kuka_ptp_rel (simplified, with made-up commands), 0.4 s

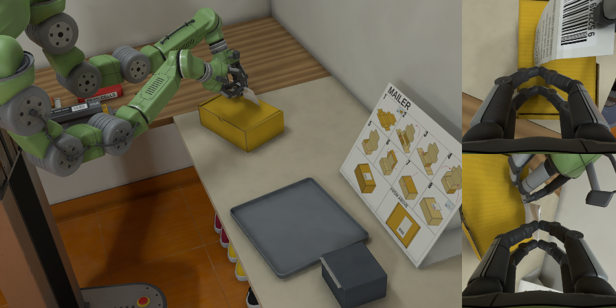R joints -51 19 42 47 7 -66 32, 567 332 184, 61 50 -62, 48 39 79, 0, tips 18 -6 146, 18 6 146, -18 3 144, -18 -9 145. L joints 37 13 54 35 72 -125 49, 564 417 103, 29 -37 -88, -79 -61 0, 0, tips 19 4 145, 18 -5 145, -18 -6 145, -18 3 145. Torso joints 706. Base. Camera 563 -1337 1134, -2 81 -59, 99 -5 -10

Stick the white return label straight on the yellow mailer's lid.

R: PTP_REL {A1 -0.01, A2 -0.09, A3 0.06, A4 0.07, A5 -0.01, A6 -0.03, A7 0.02}
L: PTP_REL {A1 0.11, A2 -0.13, A3 0.75, A4 -0.18, A5 0.45, A6 -0.67, A7 0.52}
L: SET_thumb({thumb_x 0.0, thumb_y 1.5, thumb_z 1.1})
L: SET_index({index_x 0.0, index_y -2.1, index_z 1.3})
L: SET_middle({middle_x 0.0, middle_y -1.1, middle_z 1.2})
L: SET_ring({ring_x 0.0, ring_y 1.5, ring_z 1.9})
